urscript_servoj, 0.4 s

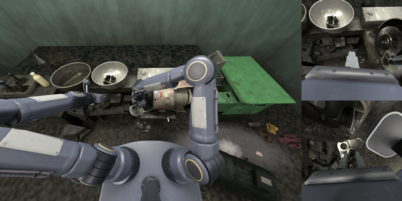R joints -23 54 19 95 142 -44 122, 420 98 211, 3 16 -99, -84 -54 -11, 24. L joints 64 11 41 127 33 4 104, 452 326 296, 66 -12 -74, -18 -98 1, 0. Torso joints 412. Base. Head 0 56. Camera 44 2 849, 56 0 -83, 0 -100 0
servoj([-0.3984, 0.9469, 0.3300, 1.6599, 2.4833, -0.7617, 2.1239]) # right
rq_move(200) # right
servoj([1.1106, 0.1938, 0.7160, 2.2111, 0.5796, 0.0693, 1.8167]) # left
rq_move(255) # left
set_torso([0.412])
set_base([0.000, 0.000, 0.0000])
set_head([0.0008, 0.9765])

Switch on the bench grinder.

servoj([-0.3996, 0.9393, 0.3315, 1.6599, 2.4862, -0.7699, 2.1257]) # right
rq_move(255) # right
servoj([1.1132, 0.1949, 0.7184, 2.2116, 0.5800, 0.0680, 1.8154]) # left
set_base([0.000, 0.000, -0.0001])
